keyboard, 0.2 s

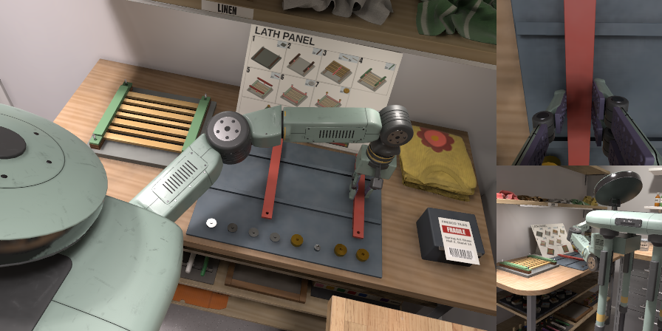R 369 845 621, 0 100 0, -98 0 20, 25. Base. Camera 1682, 6 77 63, 100 -8 0

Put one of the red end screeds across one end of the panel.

> r3 x11
